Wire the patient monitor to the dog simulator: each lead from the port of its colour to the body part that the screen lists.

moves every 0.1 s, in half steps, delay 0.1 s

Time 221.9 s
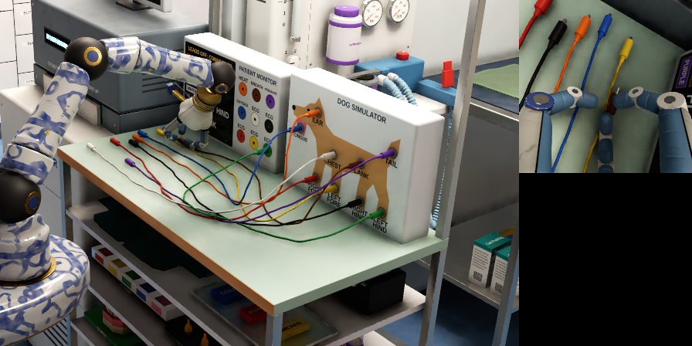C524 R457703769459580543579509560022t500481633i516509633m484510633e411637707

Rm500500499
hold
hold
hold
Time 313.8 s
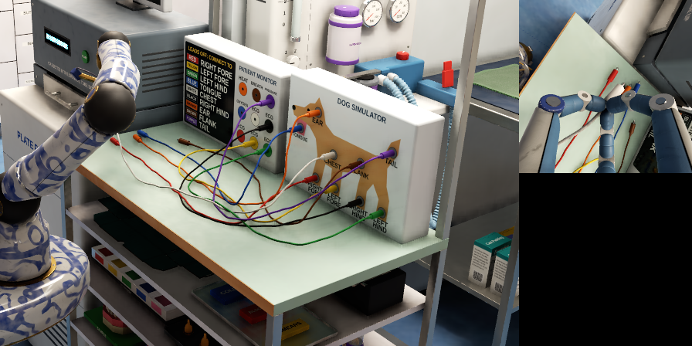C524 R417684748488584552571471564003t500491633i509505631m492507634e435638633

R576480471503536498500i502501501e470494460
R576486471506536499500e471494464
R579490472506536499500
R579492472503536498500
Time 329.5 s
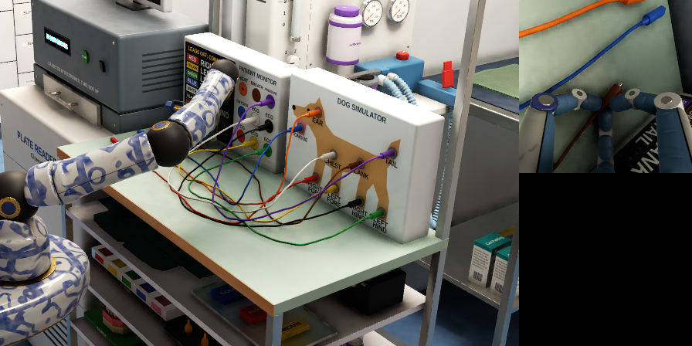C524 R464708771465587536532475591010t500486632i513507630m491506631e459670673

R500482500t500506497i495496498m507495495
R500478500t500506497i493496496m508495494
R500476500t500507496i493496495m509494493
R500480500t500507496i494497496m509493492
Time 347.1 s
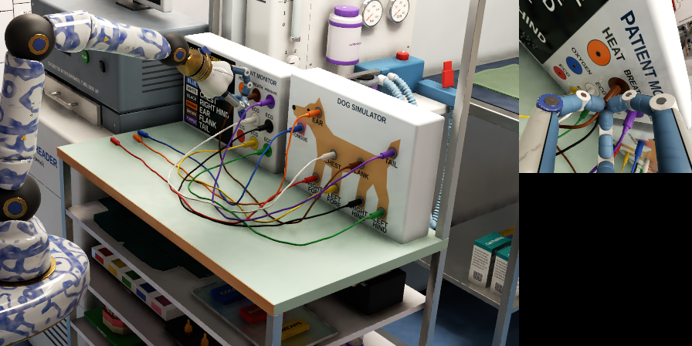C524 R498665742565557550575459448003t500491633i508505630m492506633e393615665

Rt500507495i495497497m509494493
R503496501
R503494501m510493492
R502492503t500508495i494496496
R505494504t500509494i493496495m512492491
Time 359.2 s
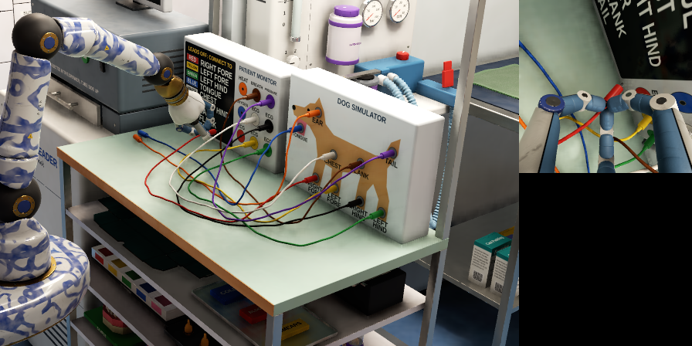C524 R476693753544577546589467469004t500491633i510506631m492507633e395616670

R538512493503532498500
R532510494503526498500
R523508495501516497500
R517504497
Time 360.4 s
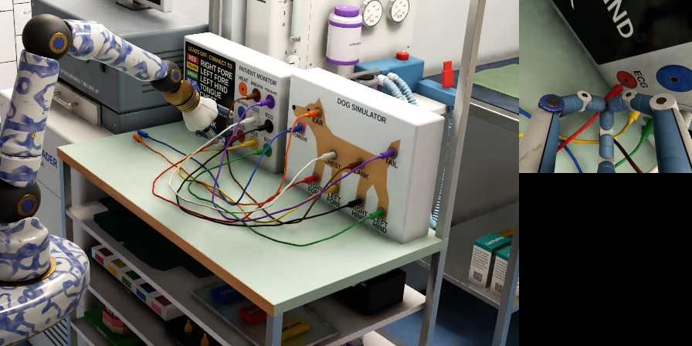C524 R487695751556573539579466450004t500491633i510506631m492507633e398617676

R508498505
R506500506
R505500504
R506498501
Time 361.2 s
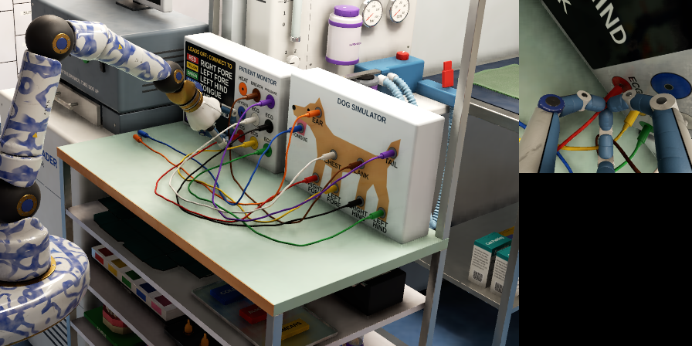C524 R489695753557572540579465450005t500491634i510506632m491506633e399618677

R505496504
hold
R506500501
hold
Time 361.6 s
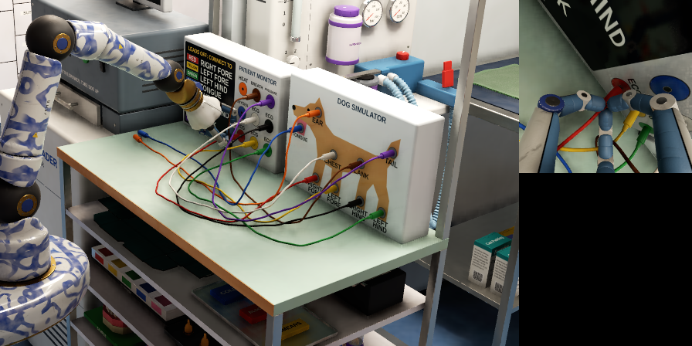C524 R489695753556572540579465450006t500491634i510506632m490506633e400618677

R506500501
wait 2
R503500501500500500500t500502499m503498499
R499500498t500500499m501499499
R499502498502500496500t500498499m499500499
R499504498506498491500t500497499i501501501
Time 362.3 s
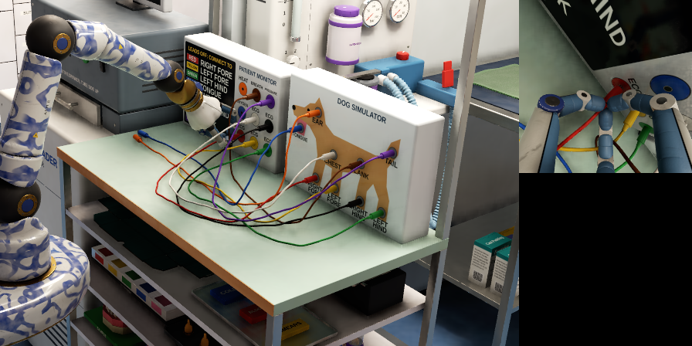C524 R489695753557572540579465450006t500490633i510506632m491506633e400618677

R499506498511496484500t500497499
R501506497513496480500
R497508499512496485500
R497504499510496489500
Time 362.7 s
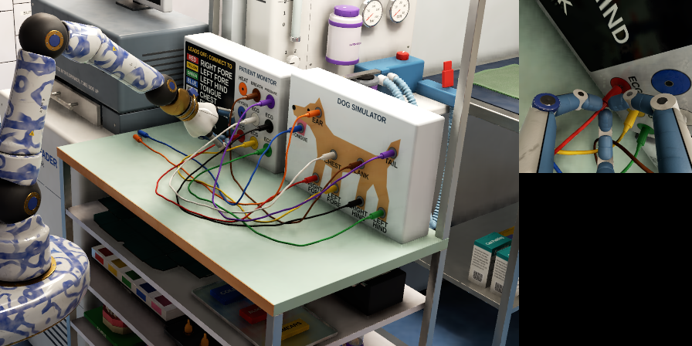C524 R489696753564561547576460449009t500487632i511506633m490506632e396618679

Rt500501500e477504524
Rm499501500
hold
Rt500502500i498499500m502499500
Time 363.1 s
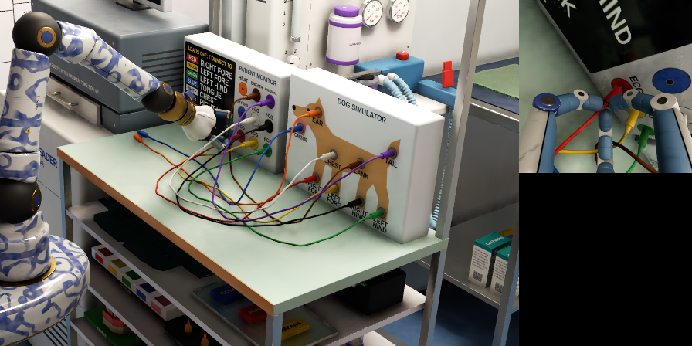C524 R489696753565558550575459449009t500488632i511507633m489506632e391618683

Rt500505500i496497500m504498500
Ri495497500
Rt500502500i500500499m502499500
Rt500504497i494496496m506496496
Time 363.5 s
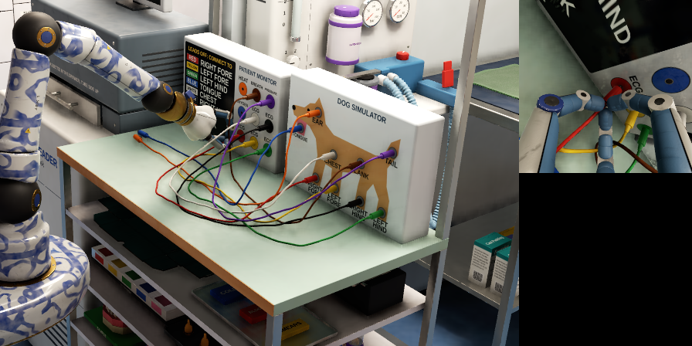C524 R489696753565557550575459449006t500490634i509506634m490506634e391618683

Rt500508494i489493491m511493491
Rt500509494m512493491
Rt500507495i494497496m509494493
Rt500506496i496498497m508495494
Rt500507495i495497496m509494493
Rt500508495i494496495m511493492
Rt500509494i492495494m512492491
Rt500510493i491495493m513492489
R503498501t500511492i490494492m515491488
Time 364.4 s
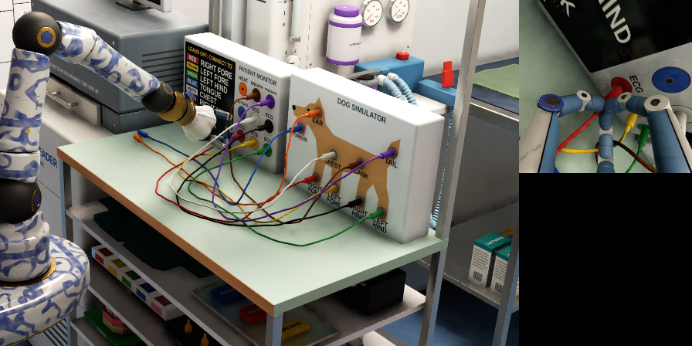C524 R489696753565558549575459448001t500491633i505503630m491506633e391618683

R503496501
R504494502
R507494503
R507494503
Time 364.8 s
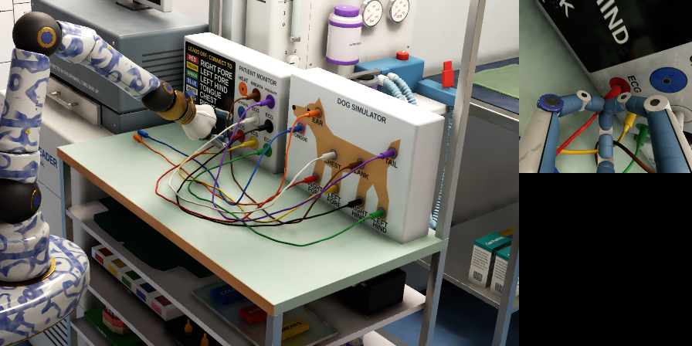C524 R489695753565558549575459449001t500491633i504503630m491506633e392618682

R508496505502500499500
R509498506
R511500510
R513502509
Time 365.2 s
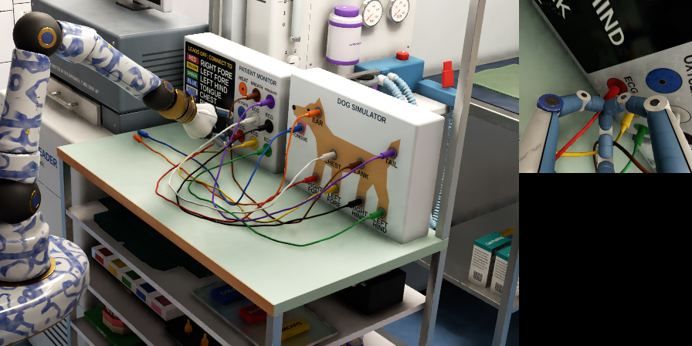C524 R490695753565557550575459448001t500490633i504503630m491505633e392618681

hold
R508502505
R505500504
hold
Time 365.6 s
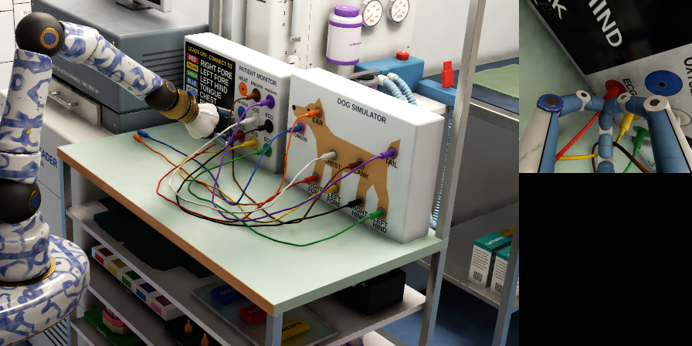C524 R491695754565557550575459448001t500490633i504503630m491505633e393618682

Rt500510493i492495494m514492490
R504500502t500508494i494496496m511493492
R501500502t500507495i496497497m509495493
R500500500t500506496i498498498m508495494
R496500498t500505497i498499499m507496495
Rt500504498i500499500m505497497
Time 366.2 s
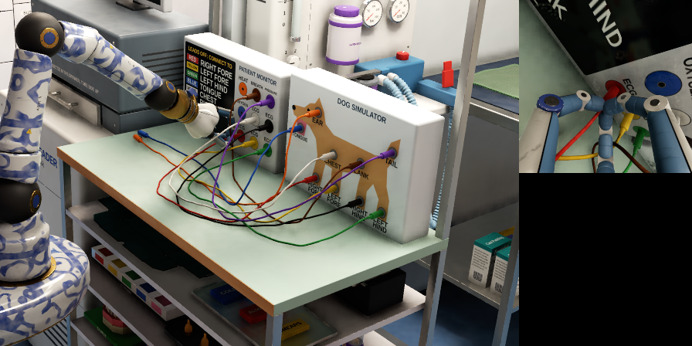C524 R491695754565557550575459448001t500490633i504503630m491506634e393618682

Rt500503498m504497497
Ri500499500
hold
Rt500503498
Rt500501498i502501500m502498497
Rt500495499i507504501m497501498
Rt500491500i511506502m493503499
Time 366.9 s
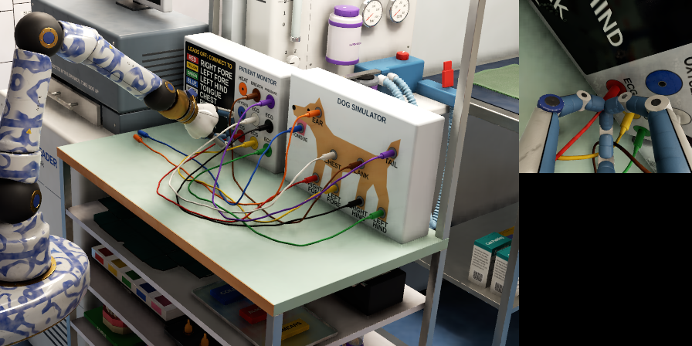C524 R491695753565557550575459448002t500490633i506504631m491506633e392618682

Rt500491500m492503500
hold
Rm496502500
hold
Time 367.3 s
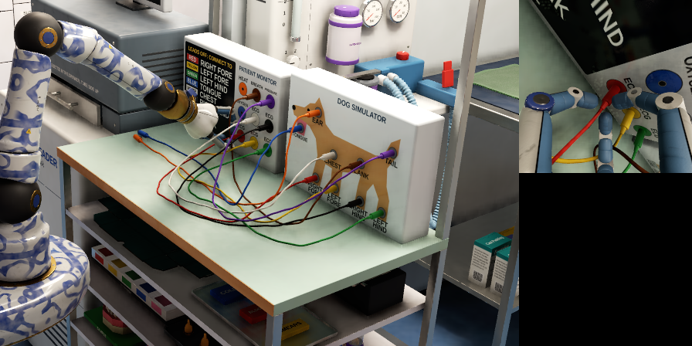C524 R490695753565557550575459448021t500481633i516509633m484509633e392618682

R499500498
hold
hold
Rm499500501
R502498499e507498493
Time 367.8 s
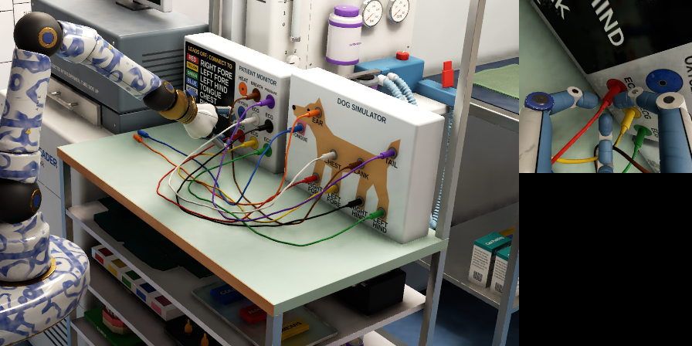C524 R490695753565557550575459448022t500481633i516509633m483510632e392618682

Rm500500501e510498489
Re506500491
Re506500494
Re506498494
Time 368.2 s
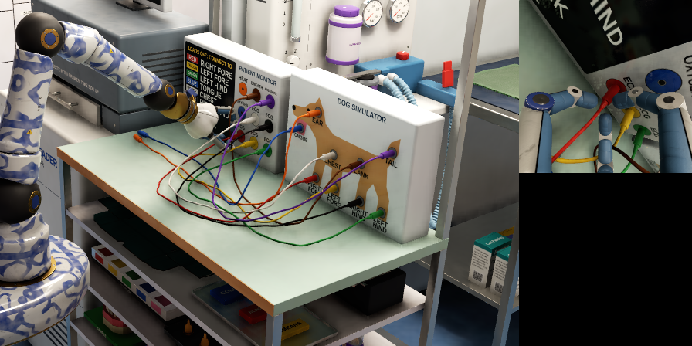C524 R490695753565557550575459448023t500481633i516509633m483510633e393618680

R502500499499502498500e506500494
hold
hold
R501500497m501500500
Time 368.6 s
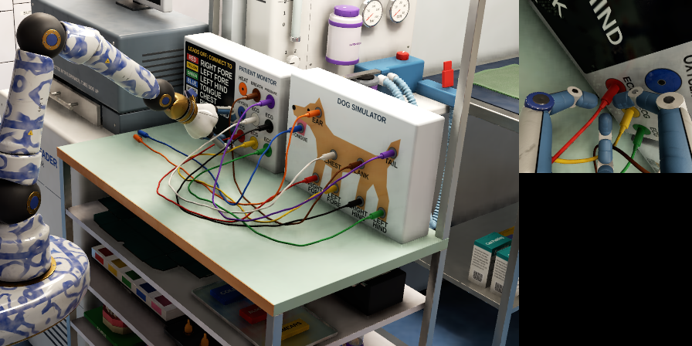C524 R490695753566557549575459448022t500481633i516509633m483509633e394618679

Rm501500499e510498489
hold
Re510498489
Rm500501500e510500486
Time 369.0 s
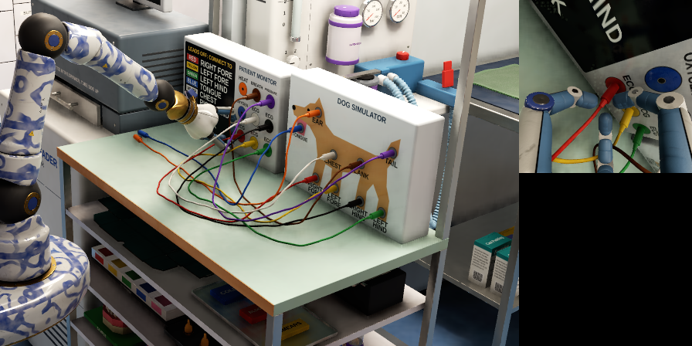C524 R490695753566557550575459448022t500481633i516509633m484509632e396617678

R498498497
R492496495
R487492491498498501500
R485490491498496501500
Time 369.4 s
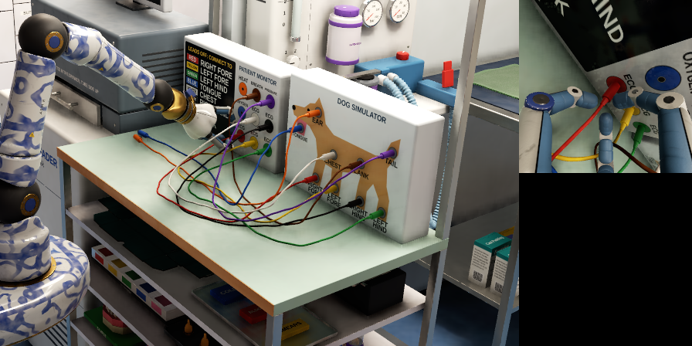C524 R489694753565557550575459449022t500481633i516509633m484510632e396617676

R480490491497488502500
R476490489494480501500e502492461
R473490491494474501500e504492457
R474488493494472501500e497496469
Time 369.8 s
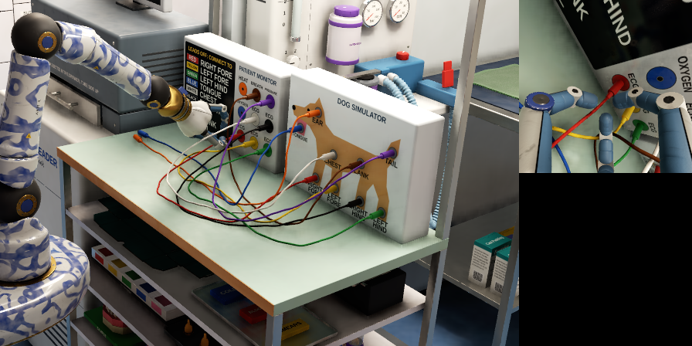C524 R484692750559559555580457459022t500481633i516509633m484510632e394616670

R468486501491470501500e487496480
R463486504489466502500
R458486508489464502500
R455486511491464501500
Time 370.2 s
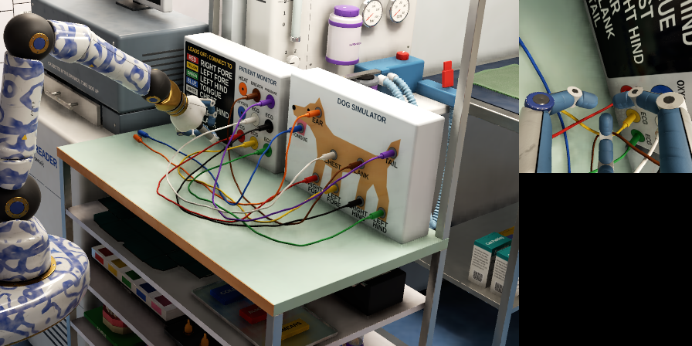C524 R476689751545563563588455482022t500481633i516509633m484510632e392615665

R452488518491464501500
R455490523489464502500
R457494525489464502500
R456496528489464502500
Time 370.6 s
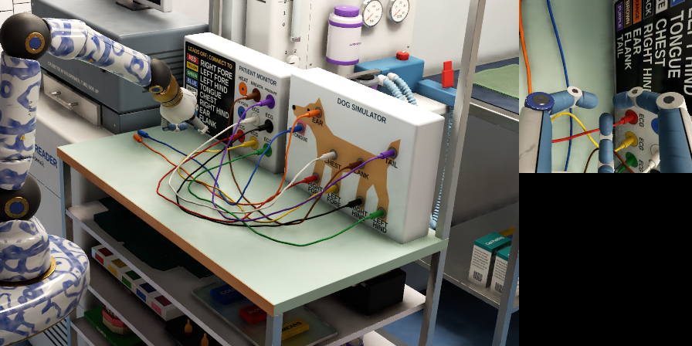C524 R465687755527569567589455510022t500481633i516509633m484510632e390614664

R458496531491464501500
R459500533491464501500
R459502533489464502500
R460504534489466502500
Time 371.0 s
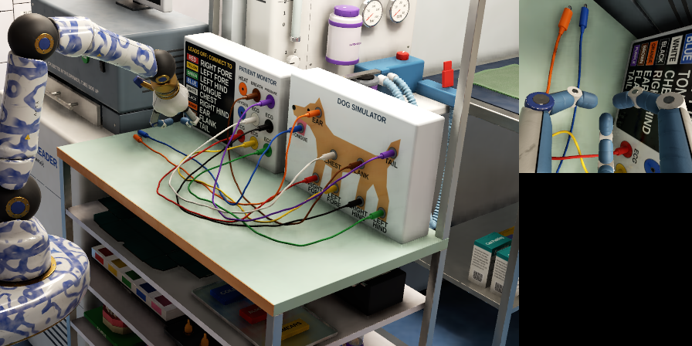C524 R456687761510573567583457534022t500481633i516509633m484510632e394615667

R461508536489466502500
R461510536491464501500
R466512536491464501500
R467516535489464502500
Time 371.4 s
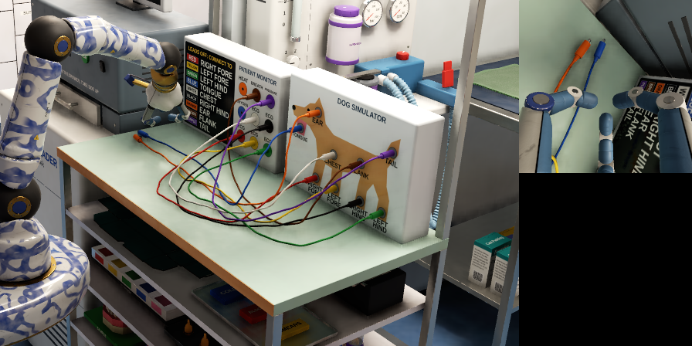C524 R446689769490579560569462562022t500481633i516509633m484510632e400617672

R471518532489464502500
R475520528491464501500
R479522523491466501500
R484522520489466502500
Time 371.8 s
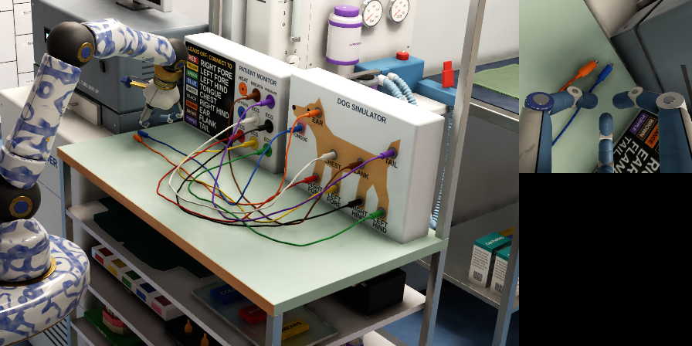C524 R439693776475584548549468581022t500481633i516509633m484510632e409621679

R489520516491468501500
R491518513493472500500
R495516508496480500500
R496514505498490501500
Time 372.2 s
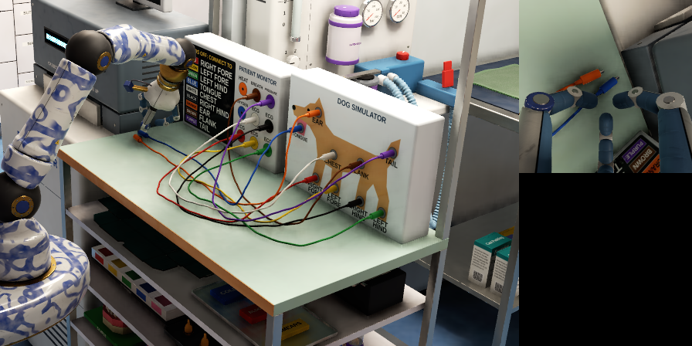C524 R437698779465587536530474592022t500481633i516509633m484510632e417628687

R497508502
hold
R500500500500500500500
hold
hold
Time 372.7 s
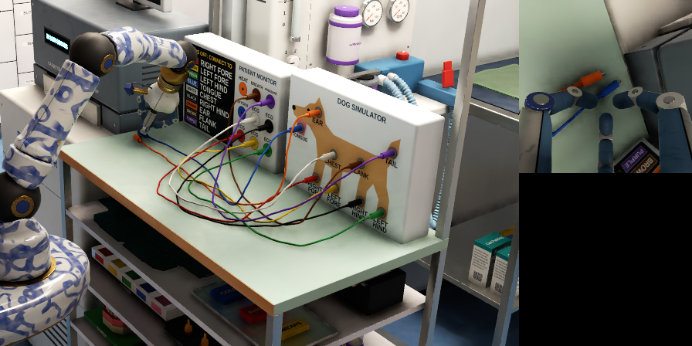C524 R436699779464587534527475593022t500481633i516509633m484510632e418629689

R495496496497500502500
R490494492493502507500
R484494489487502513500
R480494487482504516500
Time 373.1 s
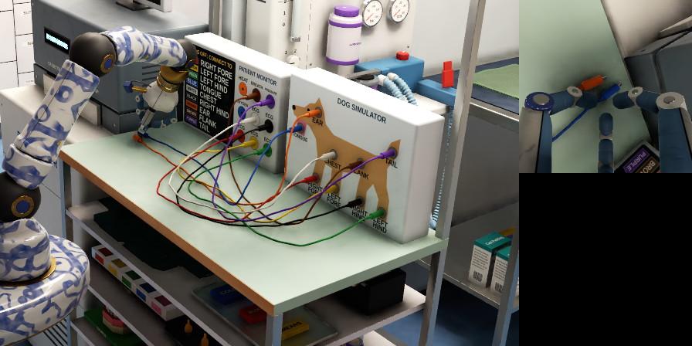C524 R434699778461586531529479594022t500481633i516509633m484510632e418629689

R479500485481504519500
R479508485481504519500
R486518492479504520500
R493524497481504519500
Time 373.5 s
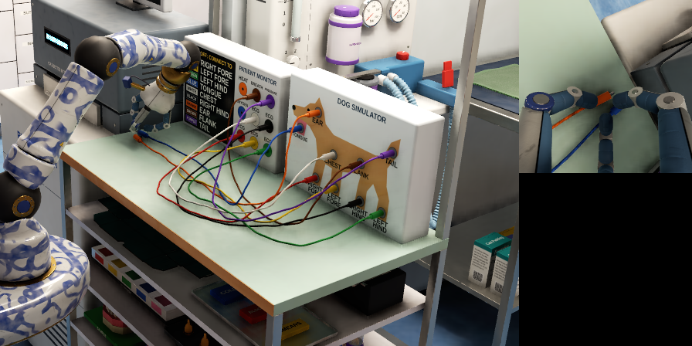C524 R430699774450584520533497594022t500481633i516509633m484510632e420632692

R499522498487502513500
R501514497491500508500
R508508495
R516504492
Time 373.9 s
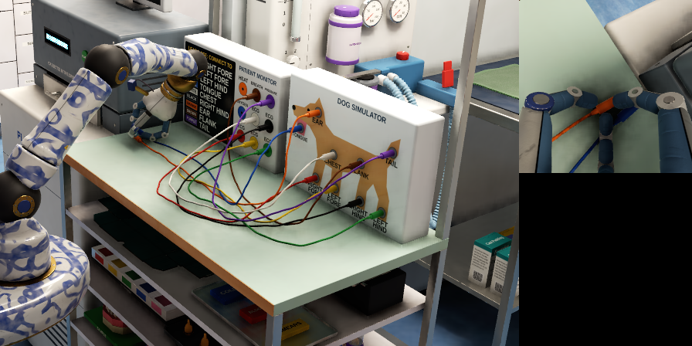C524 R429703774442581513534510593022t500481633i516509633m485510632e424637697

R522502486m498499501
R524500485
R522500486
R519498488m497500501
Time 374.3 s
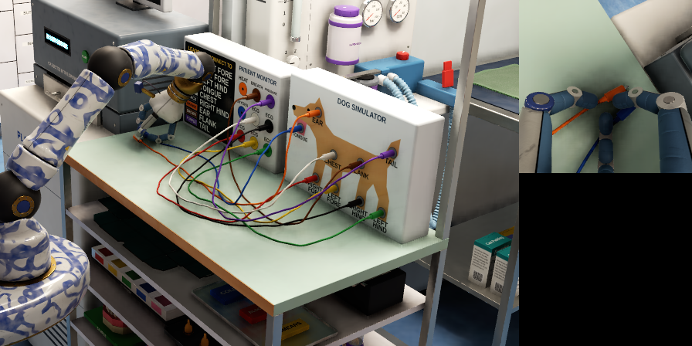C524 R434704771442581513534509593021t500481633i516509633m485509632e426638696

R513488494
R503480498
R499486498m499500501
R500494500m501500500
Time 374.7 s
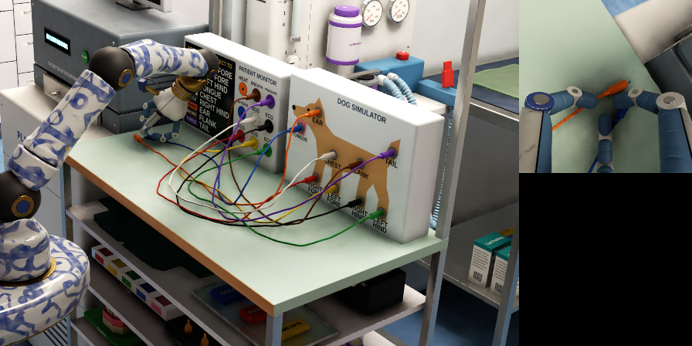C524 R436701769442581513534509593023t500481633i516509633m483509633e427638695

hold
hold
R501496502503500498500
R504492502507498496500
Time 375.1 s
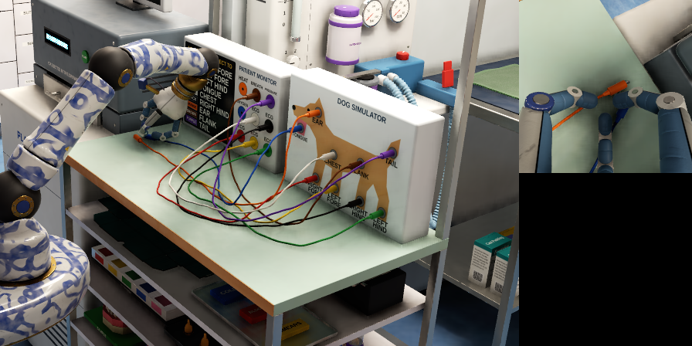C524 R436701770442581513534509593022t500481633i516509633m483509633e427638695

R508490505513496490500
R513490509515496483500
R516492511519494481500
R517496513521494480500
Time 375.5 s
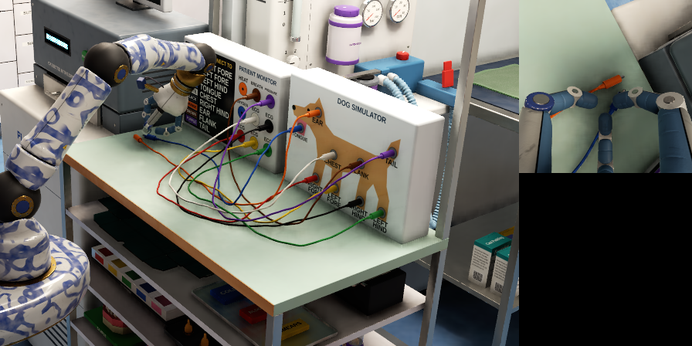C524 R438699771448584519533499595022t500481633i516509633m483509633e425635693

R516500511521494480500
R515502509519494481500
R514502508513496487500
R509500506509498492500
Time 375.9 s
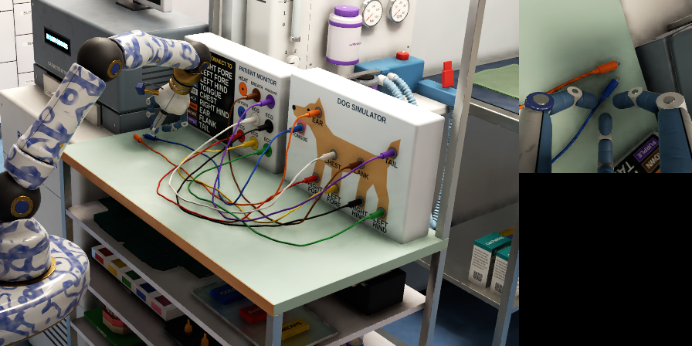C524 R443699774461587530526479594022t500481633i516509633m483509633e422632690

R505500504
hold
hold
hold
R492502503500494500500
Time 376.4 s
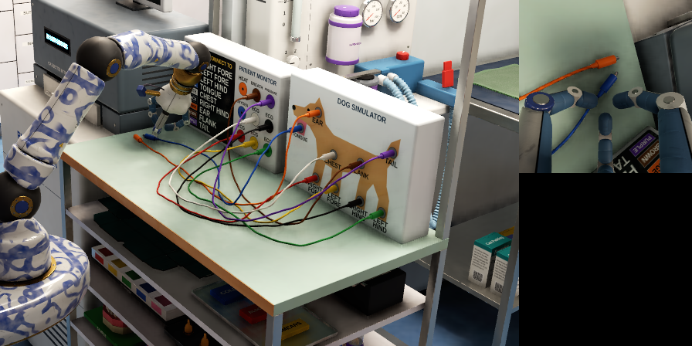C524 R444699775463587533525475594022t500481633i516509633m483509633e422631689

R487506506500488500500
R483516511500480500500
R483524511500472500500
R486530508501470502500
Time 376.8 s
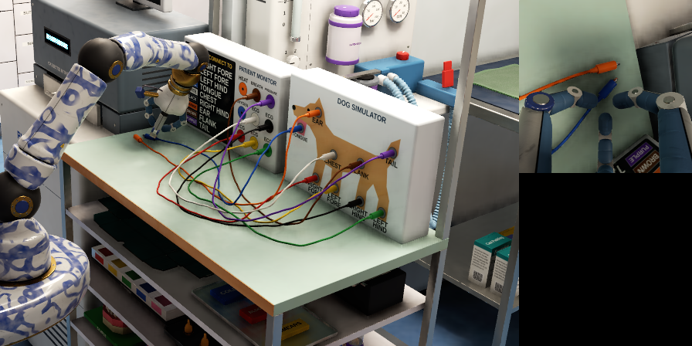C524 R441701776460587529516475596022t500481633i516509633m483509633e423633691

R492528505501470502500
R497524502500476500500
R499516503500486500500
R500508500502494499500
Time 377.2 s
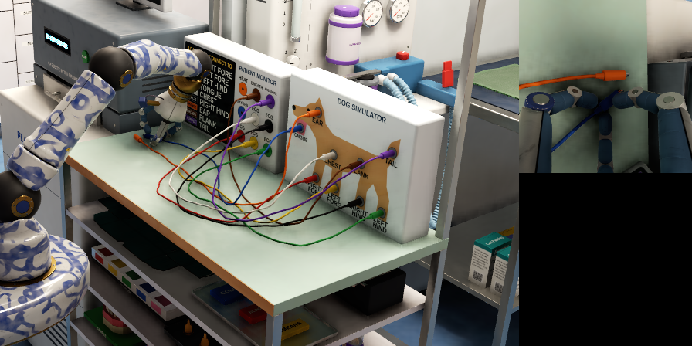C524 R439707777454587520495475597022t500481633i516509633m484509633e427639696

Rt500503500i497498500m502499500
Rt500504500i496497500m504498500
R503508501
Rt500504500m504498500
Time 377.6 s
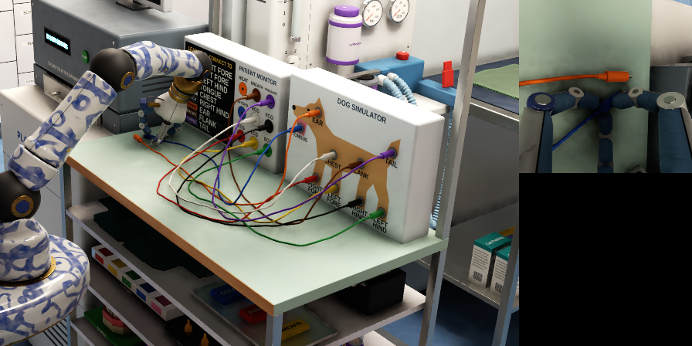C524 R439707777454587519492474596019t500483632i516509632m486508632e428639696

Rt500504500i495498500m499500500
hold
Rt500502498i494498497m505497497
R503508498
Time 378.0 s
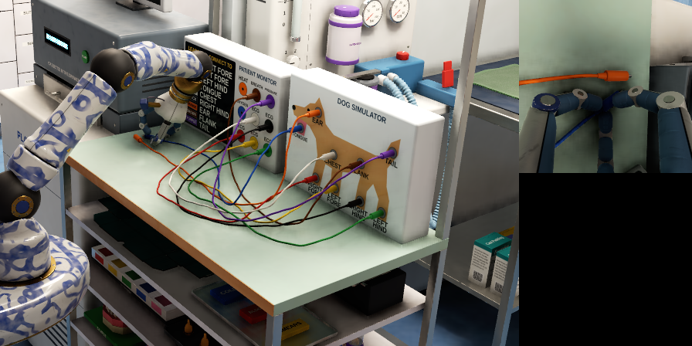C524 R439707777454586520492474596016t500487632i517509633m487508633e428639696

R504508500t500502498i494497497
Rm504497498
R500502500t500503499m504497498
R500500500t500503498i498498501m504496497
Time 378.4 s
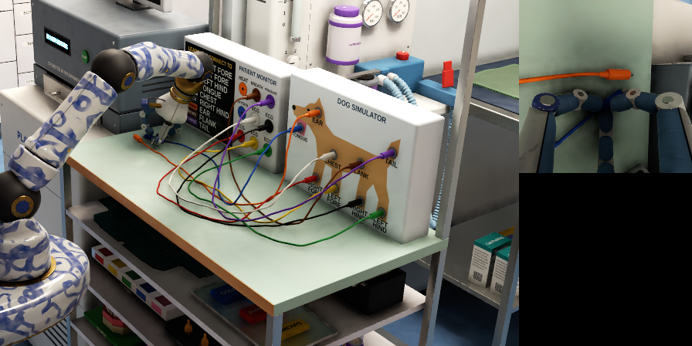C524 R440708777454586519492474596011t500487631i514508630m489507632e428639696

R500496500t500504497i498498501m505496496
R499492498t500505497i498498501m506495496
R499488498t500505497i497498500m506495496
R500482500t500506497i497498500m507495495
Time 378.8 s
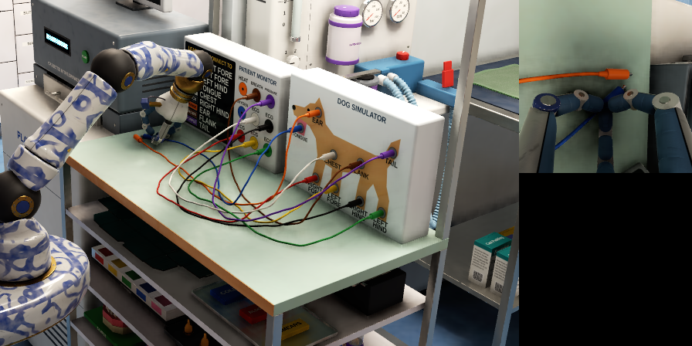C524 R440707777454587519492475596007t500489631i511506630m491505631e428639696

R501478502i493497496m509495494
R500476500t500507496i492496495
R500480500t500507496i493497496m510494493
R500488500t500508496i495497497m510493492
